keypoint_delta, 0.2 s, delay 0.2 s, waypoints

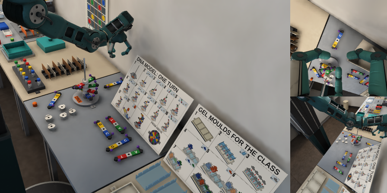R -86 815 1404, 0 100 -1, 56 0 -83, 46, tips 0 -32 136, 27 16 137, -27 16 136. Base. Camera 1016, 5 61 79, 100 -8 0

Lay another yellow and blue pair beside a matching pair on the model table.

R499504499504500498499501505t500500500i500500500m500500500 B500500500
